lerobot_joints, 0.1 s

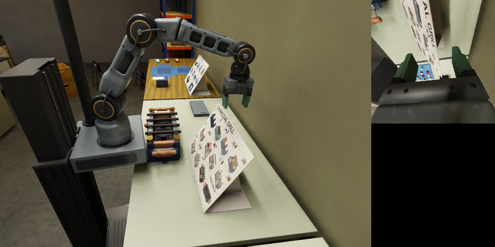R joints 17 25 82 0 73 -100, 536 -143 359, 0 0 -100, 99 -13 0, 70. Torso joints 579. Base. Camera 169 -773 682, 22 83 -51, 97 -25 2
{"j1.pos": 16.8, "j2.pos": 24.8, "j3.pos": 82.3, "j4.pos": 0.3, "j5.pos": 72.8, "j6.pos": -99.7, "grip.pos": 74, "t1.pos": 578.8, "forward.pos": 0.0, "left.pos": 0.0, "turn_left.pos": 0.0}

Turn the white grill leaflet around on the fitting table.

{"done": true}
